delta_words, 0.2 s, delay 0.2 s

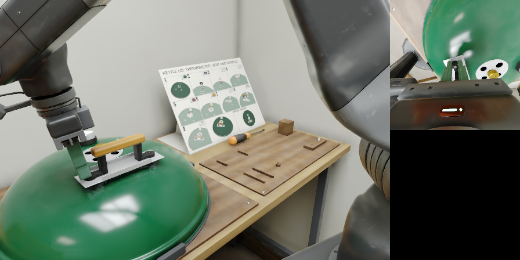R -215 254 466, 14 99 8, -48 0 88, 14. Camera 410, -1 36 93, 100 2 0

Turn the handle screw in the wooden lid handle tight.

R right 6 near 4 ccw 48
